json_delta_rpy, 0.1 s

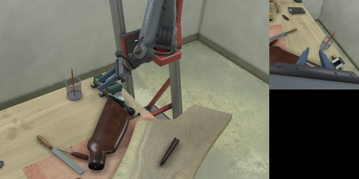R 178 -495 173, -43 -59 -69, -84 53 8, 45. Camera 1248 -1094 1141, -62 47 -63, 58 82 4

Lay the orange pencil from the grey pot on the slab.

{"arm": {"position": {"x": -24.7, "y": -4.7, "z": 1.7}, "rotation": {"roll": -2.5, "pitch": 0.5, "yaw": -2.4}}}
